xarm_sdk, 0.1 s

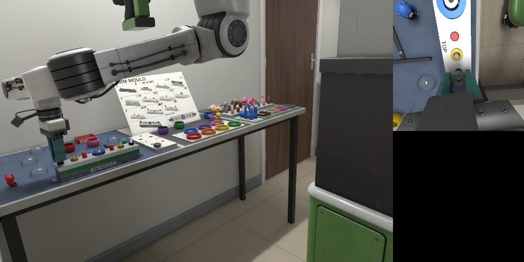R 661 416 880, 0 0 -100, -97 -23 0, 28. Base. Camera -286 469 1171, 82 -50 -27, -53 -85 -7
arm.set_servo_cartesian([661.3, 416.5, 880.1, 179.8, 0.1, -76.9])
arm.set_gripper_position(256)
base.move(0.0, 0.0, 0.0)

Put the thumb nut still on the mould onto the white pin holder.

arm.set_servo_cartesian([661.6, 416.7, 881.6, 179.7, 0.1, -46.0])
arm.set_gripper_position(0)
